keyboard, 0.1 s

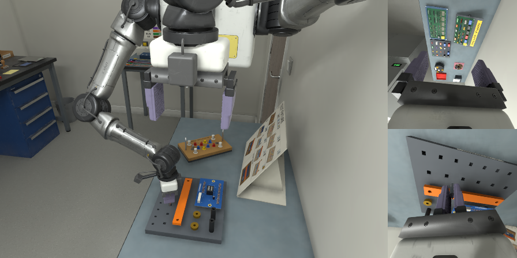R -89 694 711, 0 100 -1, -24 1 97, 10. L -4 172 351, 0 100 0, 97 0 -24, 94. Base. Camera 779, 0 50 87, 100 0 0

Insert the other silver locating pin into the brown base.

R> d9 r3 w20 q1 x4
